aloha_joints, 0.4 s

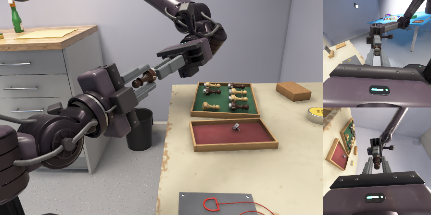R joints 36 -12 -32 62 -66 12 86, 444 283 194, -19 98 11, -23 -15 96, 26. L joints 14 90 -37 95 -15 75 -144, 442 315 195, 13 -98 -14, -96 -9 -28, 19. Torso joints 689. Camera 803 -10 350, -67 61 -43, 69 72 -5
[0.247, 1.579, -0.643, 1.657, -0.268, 1.301, -2.511, 0.17, 0.625, -0.207, -0.558, 1.073, -1.155, 0.214, 1.500, 0.23, 0.689]

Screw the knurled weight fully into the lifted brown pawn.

[0.246, 1.578, -0.645, 1.657, -0.248, 1.304, -2.499, 0.30, 0.627, -0.209, -0.564, 1.068, -1.150, 0.213, 1.492, 0.00, 0.689]
